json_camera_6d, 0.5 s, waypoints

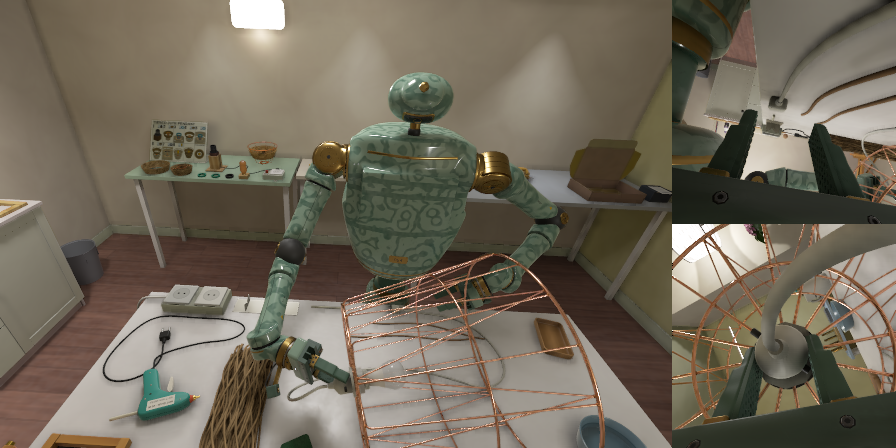R 16 334 675, 88 27 -39, 8 73 67, 38. L 339 254 1040, -85 42 31, -6 51 -86, 46. Base. Camera 794, 3 -86 -51
{"right": {"position": [0.016, 0.334, 0.675], "rotation": [-0.467, 0.625, -0.626, 0.078, 0.734, 0.675], "gripper": 0.038}, "left": {"position": [0.339, 0.254, 1.040], "rotation": [0.523, 0.749, 0.407, -0.061, 0.509, -0.858], "gripper": 0.046}, "base": [0.000, 0.000, 0.000]}

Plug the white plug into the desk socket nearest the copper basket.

{"right": {"position": [0.016, 0.334, 0.675], "rotation": [-0.467, 0.624, -0.627, 0.077, 0.735, 0.674], "gripper": 0.000}, "left": {"position": [0.264, 0.254, 1.043], "rotation": [0.543, 0.740, 0.398, -0.056, 0.505, -0.862], "gripper": 0.046}, "base": [0.000, 0.000, 0.000]}
